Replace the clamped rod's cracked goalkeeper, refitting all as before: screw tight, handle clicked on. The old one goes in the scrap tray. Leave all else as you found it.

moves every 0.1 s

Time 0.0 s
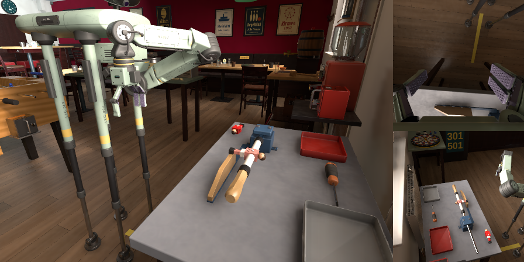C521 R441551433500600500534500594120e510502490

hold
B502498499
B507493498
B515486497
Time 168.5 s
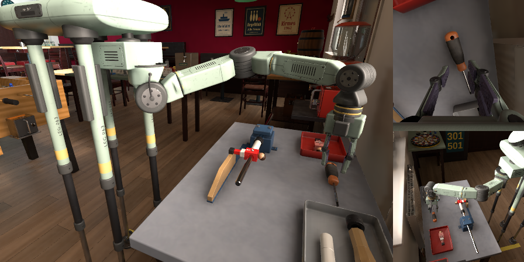C521 R599580390501600501567499426040e542514461

R476499461500550501500
R476500461500551500500
R476500461500550500500
R476501460500551500500
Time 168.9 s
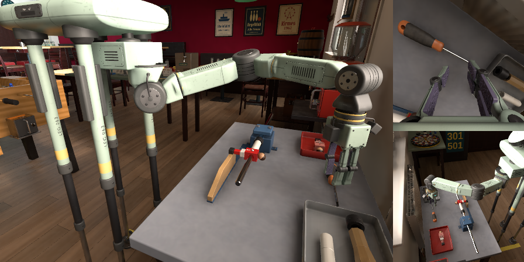C521 R589579373501600500499500400040e544516452

R477501461500550500500
R476500461500550500500
R476500461500550500500
R476501461500550500500
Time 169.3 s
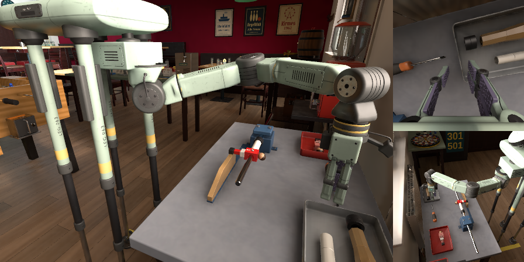C521 R578579356501600500431500427040e545519441

R477501461500550501500
R477500461500550500500
R477500462500549500500
R477501463500547500500
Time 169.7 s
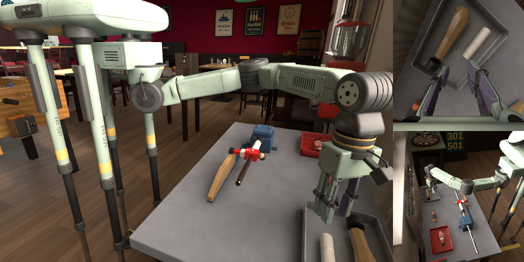C521 R568580340500600500400500492040e544522427

R480501467500542500500
R484500475500533500500
R490500483499522500500
R496500492499510500500
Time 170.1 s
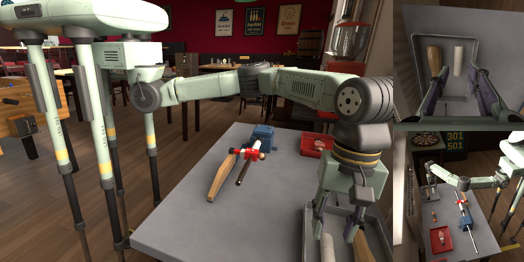C521 R562580329500600500408500540040e542523417

hold
R500500500500501500500
hold
hold
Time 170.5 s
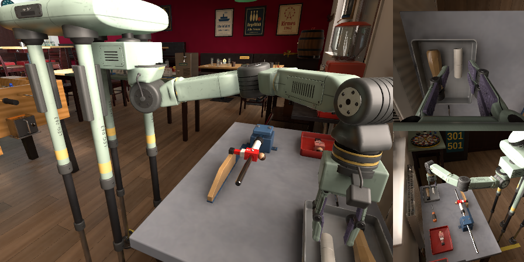C521 R561580328500600500410500544040e542523416

R500505500
R500511500
R500519500
R501523500
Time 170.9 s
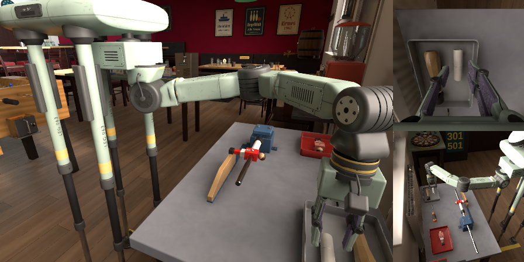C521 R561584328500600500410500543040e542525416

R501522501
R500515501500500499460
R500509500
R500505499
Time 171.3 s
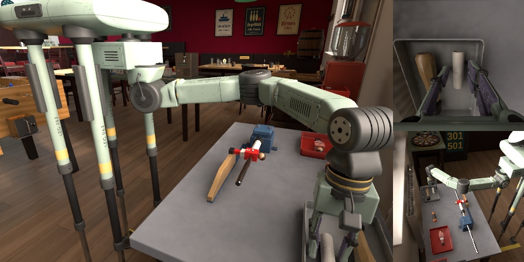C521 R561591328501600500410501543037e543529417

hold
hold
hold
hold
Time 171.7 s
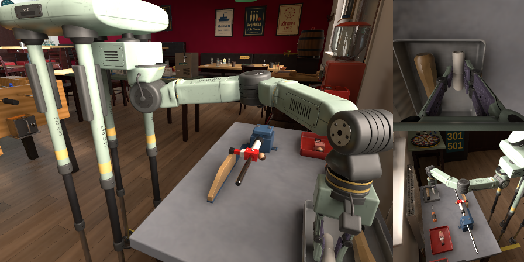C521 R561592328500600500410500543022e543529416

hold
R500491500
R499482501
R493474504
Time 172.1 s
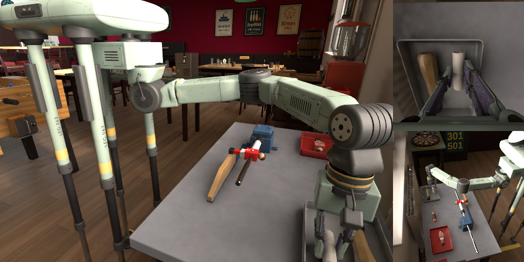C521 R561588328500600500410501543021e542527417

R485473508
R471479516
R459487523
R452494527
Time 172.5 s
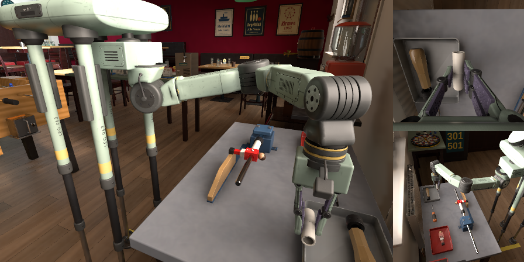C521 R550579334501600499410501543021e544521425

R450498528
R449500528501499501500
R452501528e502498520
R459501526
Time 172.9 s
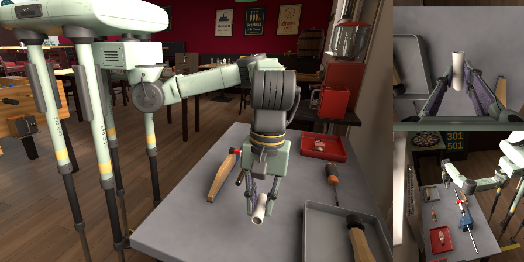C521 R529579346502600500410502543021e545518435

R468502524
R478501520
R484502516
R492501509
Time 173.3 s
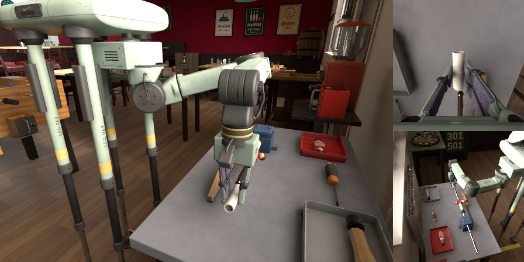C521 R518579355501600500410501543021e545517441

hold
R500500500
hold
R500500500
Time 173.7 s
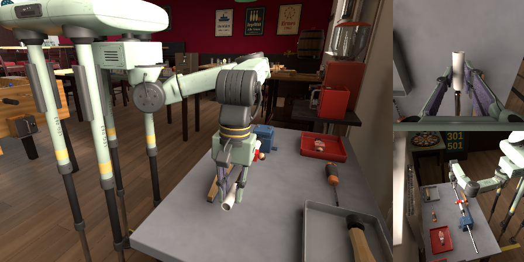C521 R518579356501600500410500543021e545517442

R502500504500500501500
R504500509
R506500511
R506500512
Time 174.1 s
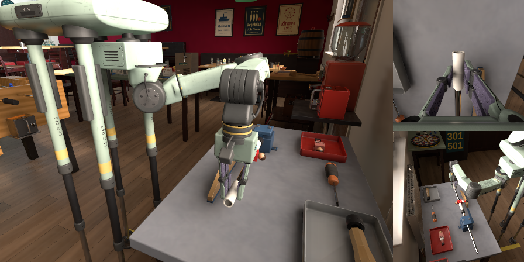C521 R520579359500600500410500543021e545518446

R507500513
R509501518
R511500524
R514500531
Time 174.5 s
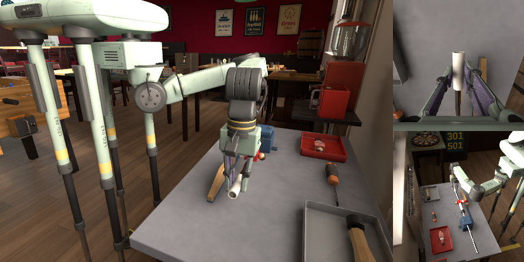C521 R524579368500600500410500543021e544518454

R516501535
R517501536
R517501535
R517501536
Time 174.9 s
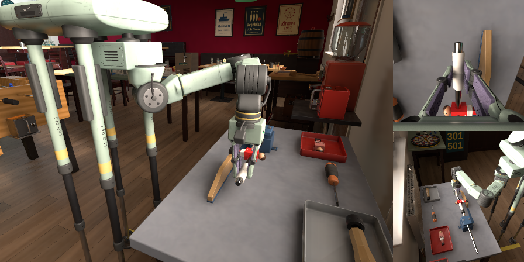C521 R531579383500600499410500543021e541520471

R516501533
R514501529
R510500522
R506500514
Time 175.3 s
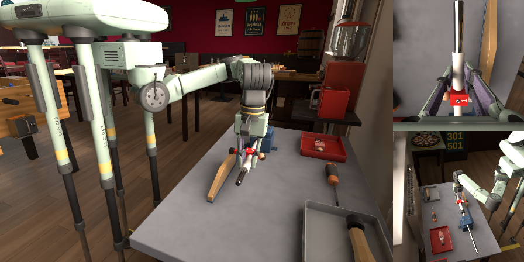C521 R536579394500600500410500543021e536521484

R503501506
R501501501500500500514
hold
hold
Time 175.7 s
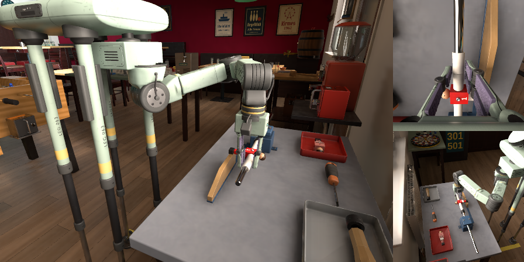C521 R537580395500600500410500543032e535522485

hold
hold
hold
R500492500
R501484499500500500513
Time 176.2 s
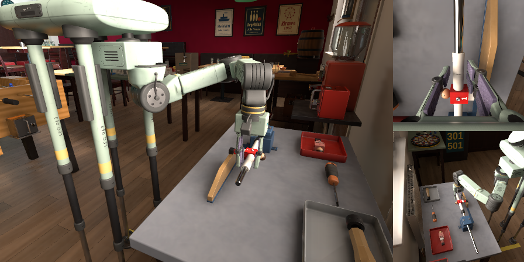C521 R537579395500600500410500543035e535521485

R508479492
R516479484
R526484474
R533491467
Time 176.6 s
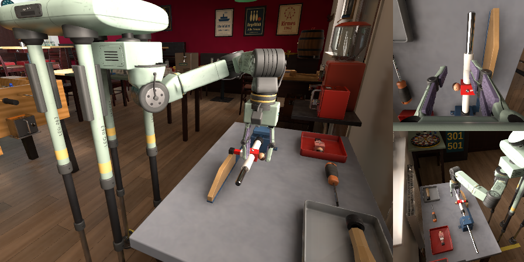C521 R543570388499600500410500543048e538517478

R537496463
R538499462500501499500
R538500461
R538500461
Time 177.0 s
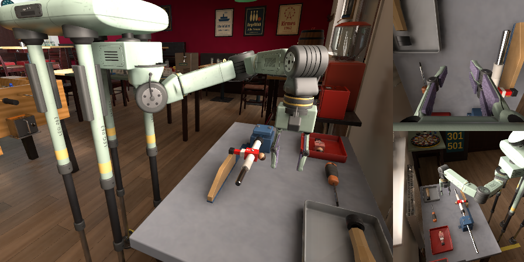C521 R559569372499600501410499543048e543517461

R538501461
R538502463
R538503462499500499500
R536506463
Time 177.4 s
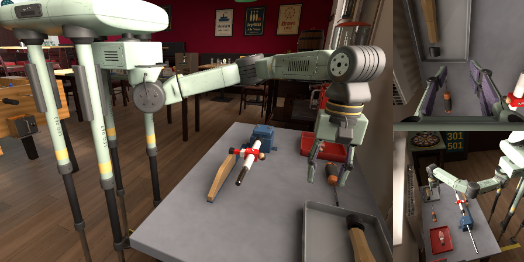C521 R575570356499600500410499543048e545519440

R532513467
R526521475
R517523485
R508519493
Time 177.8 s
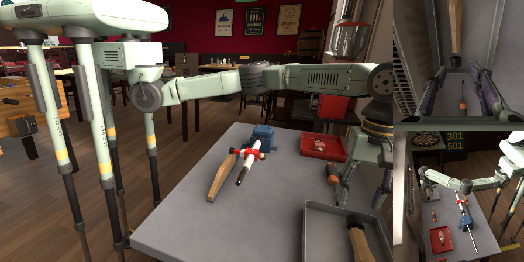C521 R585577345499600500410499543048e544524425

R502511498500501499500
R501504500
hold
hold
